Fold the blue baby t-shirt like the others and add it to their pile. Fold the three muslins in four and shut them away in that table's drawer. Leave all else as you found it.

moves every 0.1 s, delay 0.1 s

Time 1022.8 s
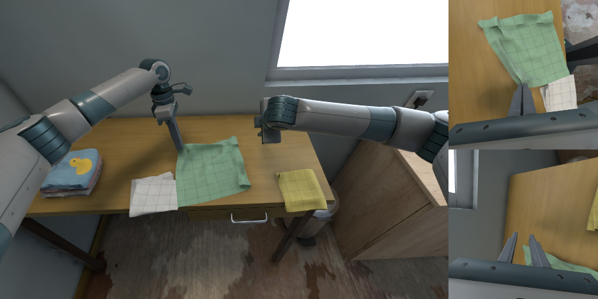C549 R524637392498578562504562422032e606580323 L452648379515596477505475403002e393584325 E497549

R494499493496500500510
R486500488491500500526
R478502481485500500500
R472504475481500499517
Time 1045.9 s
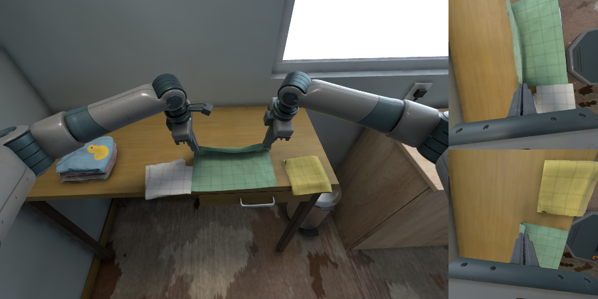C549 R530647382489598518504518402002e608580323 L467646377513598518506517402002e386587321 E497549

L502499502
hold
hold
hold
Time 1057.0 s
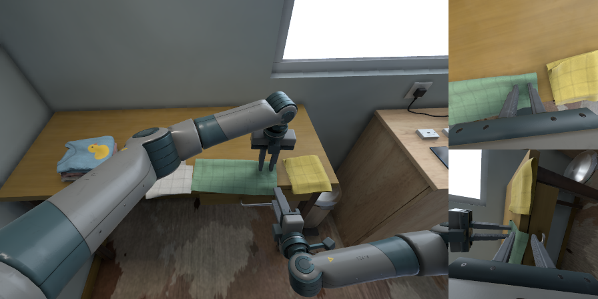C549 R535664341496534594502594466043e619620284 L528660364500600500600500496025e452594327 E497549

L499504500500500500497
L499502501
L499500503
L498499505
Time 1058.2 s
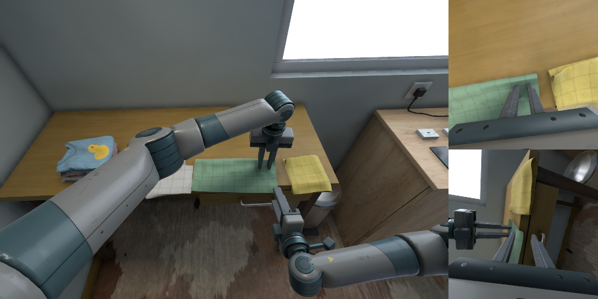C549 R535664341496534594502594466043e618620284 L528662368500600500600500496022e453593327 E497549

hold
hold
hold
L499499498500500500503
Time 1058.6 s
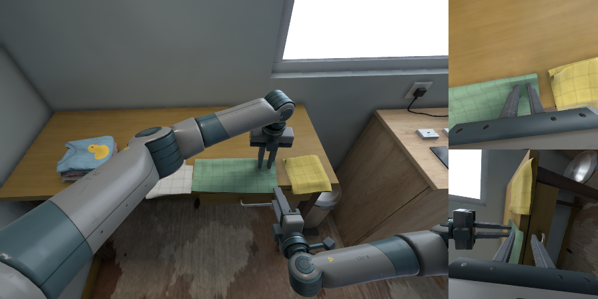C549 R535664341496534594502594466043e618620284 L528661368500600500600500496022e453593327 E497549

hold
hold
L499499499500500500497
hold
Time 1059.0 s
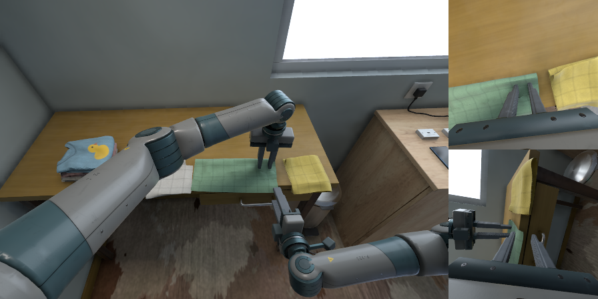C549 R535664341496534594502594466043e618620284 L528661368499600500600501496025e453593327 E497549

hold
L499498497
L499498494
L499499491
L500499489500500500503
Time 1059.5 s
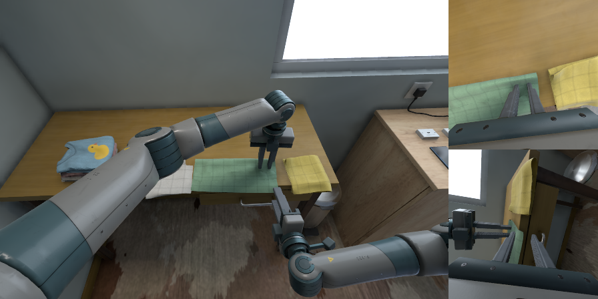C549 R535664341496534594502594466043e618620284 L528661368499600500600501496022e453593327 E497549

L500499487500500500503
L500499486
L499500486
L499499486500500500497
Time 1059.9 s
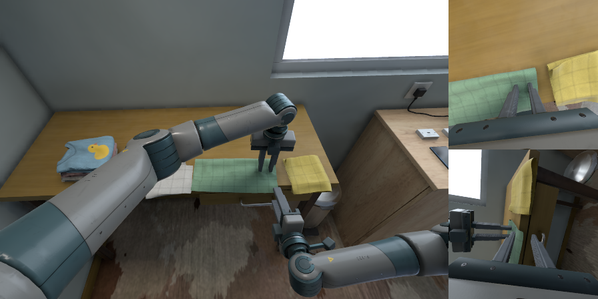C549 R535664341496534594502594466043e618620284 L528661364499600500600501496025e452595326 E497549

L500499485500500500496
L500499485e496501500
L500499485500500499503
L500498486
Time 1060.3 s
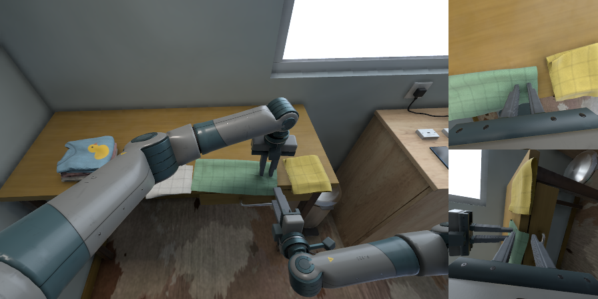C549 R535664341496534594502594466043e619620284 L528661359499600500600501496021e450597326 E497549

L499498486
L498498486
L497498486
L495497488
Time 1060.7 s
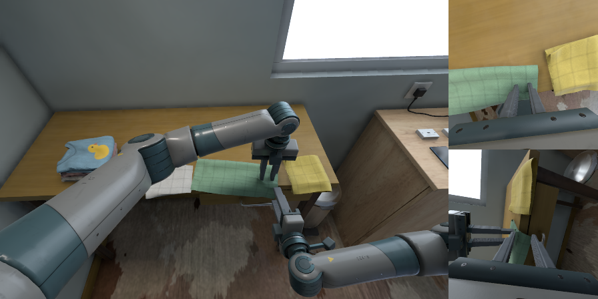C549 R535664341496534594502594466043e619620284 L528661355500600501600500496024e448598326 E497549

L494497490
L494497493
hold
hold
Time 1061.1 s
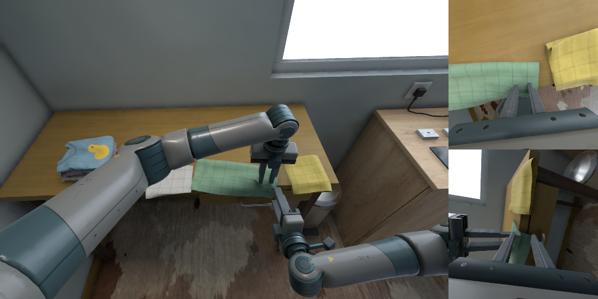C549 R535664341496534594502594466043e619620284 L527660351500600501600500496024e446599326 E497549

hold
hold
hold
R500497495499500500500 L499495498
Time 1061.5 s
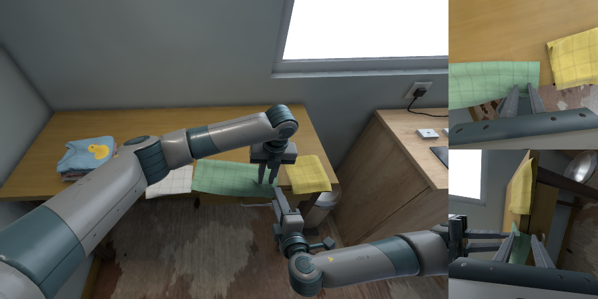C549 R535664341496534594502594466043e619620284 L526660351500600500600500496024e445599326 E497549

R501496491498500500500 L499490496
R503493488497500499500 L499486494
R504491488496500499500 L498486492
R504488490496500499500 L497487491
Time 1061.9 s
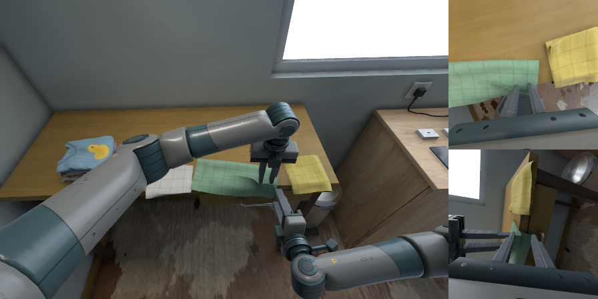C549 R535662338496536593502593464043e619620283 L526657350500600500600500496024e445598326 E497549

R504487493496500500500e507490503 L495488491
R503489498497500500500e506489506 L492490493500502500500
R502491503497500500500 L488492496500504501500
R502492508496500500500 L484492499500507501500
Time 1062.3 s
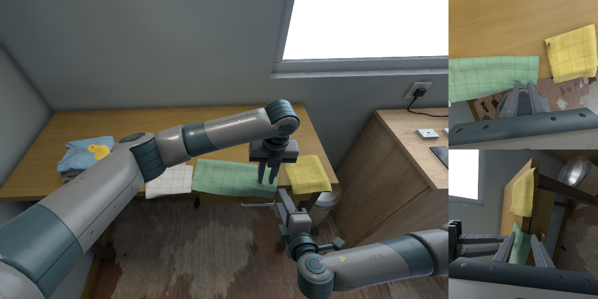C549 R537659336496540591502591460043e622617284 L525654348500600501600500495024e443598327 E497549

R502491510495500500500 L479491501500509500503
R502489513494500500500 L475489502500511500500
R502489514493500499500 L471488502500513500500
R502488516492500499500 L468487503499514500500
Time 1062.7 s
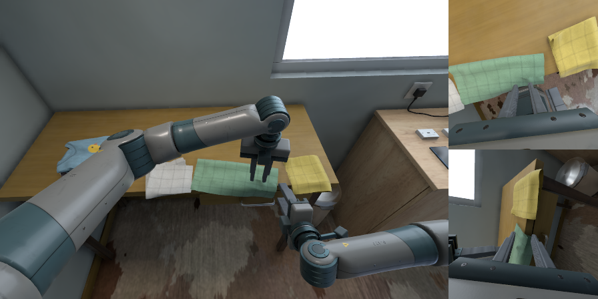C549 R538656340496546589502589454043e623613286 L518651348500600501599500484027e437596328 E497549

R502488516492500499500 L466488504499515500504e468483507
R502488517492500500500 L466489505499515500500e468482507
R501490516491500500500 L466491506500516500500e469484505
R500491515490500500500 L467493506500517500500
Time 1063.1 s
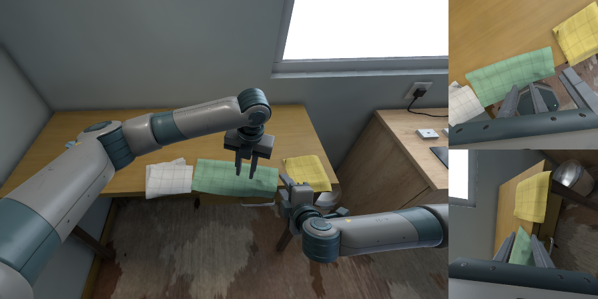C549 R539653346496554584503584446043e625607291 L507647350500600500594500467031e426591330 E497549

R499493515489500499500 L468495507500518500503
R499494515487500499500 L468497508500520500500
R498495515485500499500 L467499509500522501500
R498495515484500499500 L467499511500523501500
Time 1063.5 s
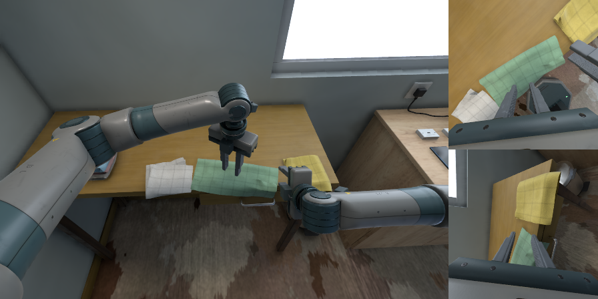C549 R539651352497565576503576435043e625600296 L496646353500600500585500447034e416588330 E497549

R497495515483500499500 L467499512500524500504
R496495514483500499500e493475523 L468499513500524500500
R496496513483500499500 L470499513500524500500
R497497510483500499500 L473499513500524500500
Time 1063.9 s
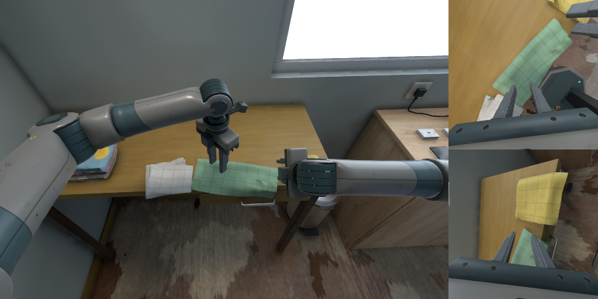C549 R538649357498579561504561421043e624592303 L485646357500600500566500425038e406585329 E497549

R497497507482501500500 L476498512500524500500
R497497504483502500500 L480499512500523500500
R496498502483503500500 L483499511500522500503
R496500500484504500500 L485501510500521500500
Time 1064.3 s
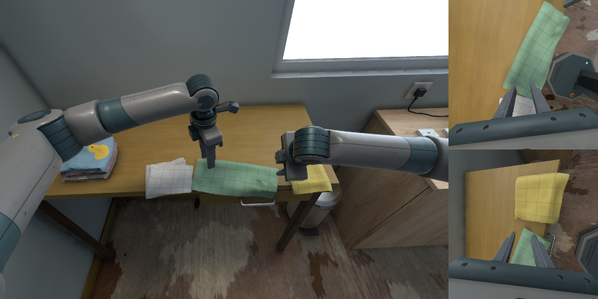C549 R538649360499590544503544410043e621586309 L478646362500600500543500410038e400583328 E497549

R496500499484506501500 L486502510500521500500
R496501498484506501500 L487504509501520500500
R496501499484506501500 L489505509501520500500
R495502499485506500500 L490506508501519500500
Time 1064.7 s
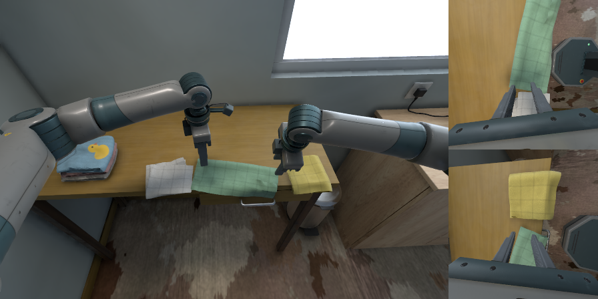C549 R537650360500597526497526403043e617583314 L473647366500600500519500402041e397581327 E497549

R495502499486506500500 L492506508500518500500
R495502499487505500500 L494506507500516500500
R496502499489504500500 L496505506500514500500e502496502
R497502498491504501500 L497504504500512500500
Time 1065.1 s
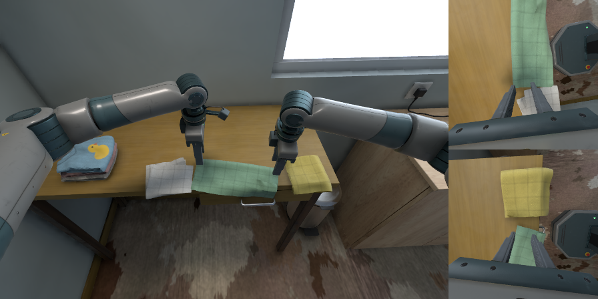C549 R535651360501600509491509401043e612583318 L471649368500600500498500400041e396581327 E497549

R497501498493503501500 L498503503501509500500
hold
hold
L499500499500501500500
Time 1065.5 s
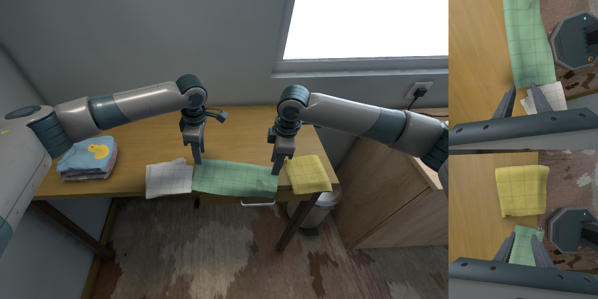C549 R534651360500600501488501401043e610583320 L470651370500600500488500401041e396580327 E497549

hold
hold
hold
R500503499 L499502499
R500506499500501499500 L499506499
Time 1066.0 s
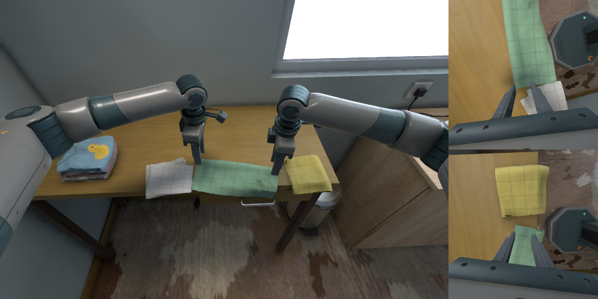C549 R534651360500600501487501401043e610583320 L470651370500600500487500401041e396580327 E497549

R501510499 L498510499
R501512500500502500500 L498513499500499500500
R501513500500502500500 L498514500
R501513500500502500500 L499514500
